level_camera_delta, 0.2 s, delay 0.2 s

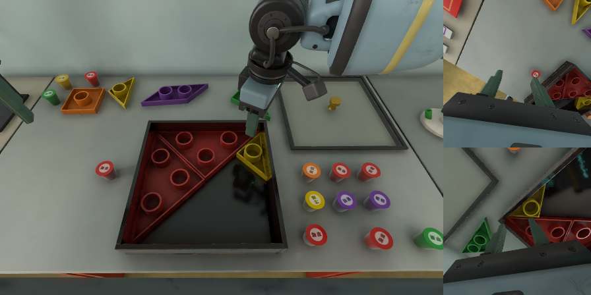R 75 338 306, -1 100 1, -48 0 -88, 49. L -341 240 219, 0 100 0, 91 0 42, 60. Base. Head 0 55. Camera 419, 0 82 58, 100 0 0

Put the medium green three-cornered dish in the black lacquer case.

R508505565499593500500 L500500500 B500500500 E499500
